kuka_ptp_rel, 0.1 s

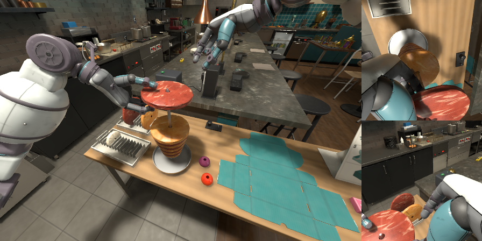R joints 152 50 -107 111 118 -42 43, 660 -16 498, -25 52 -82, 91 42 0, 28, tips 22 24 153, 22 92 155, 9 54 93. L joints 66 50 -12 125 101 -89 157, 598 143 403, 18 -98 -8, -1 -9 100, 42, tips 21 -27 153, 29 -89 154, 6 -89 155. Torso joints 432. Base. Head 6 41. Camera 222 7 623, 75 8 -66, 10 -99 0

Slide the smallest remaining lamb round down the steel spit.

R: PTP_REL {A1 -0.77, A2 -1.29, A3 0.81, A4 1.37, A5 -3.07, A6 0.88, A7 4.08}
R: GRIP(25.9)
R: SET_thumb({thumb_x 0.1, thumb_y -1.9, thumb_z 0.4})
R: SET_index({index_x -0.3, index_y 0.9, index_z 0.4})
R: SET_middle({middle_x 0.1, middle_y 1.3, middle_z 0.4})
L: PTP_REL {A1 -2.04, A2 1.72, A3 2.40, A4 -0.48, A5 1.42, A6 -0.45, A7 -2.08}
L: GRIP(41.8)
